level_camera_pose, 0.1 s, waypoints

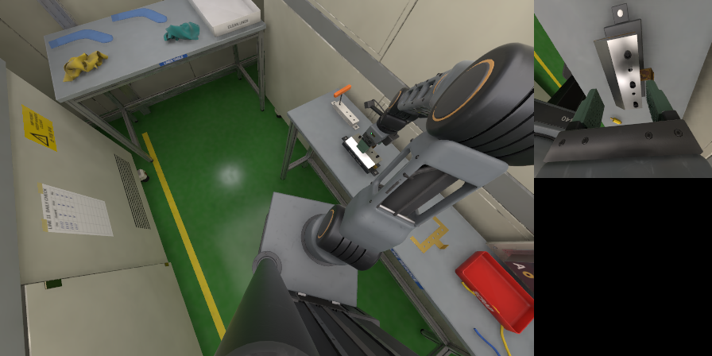R 378 563 355, 0 100 -1, 87 0 49, 67. Base. Camera 667, 0 93 36, 100 0 0
R594641339500600499587500549067 B500500500

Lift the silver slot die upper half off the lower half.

R594642339500600499587501550067 B500500501
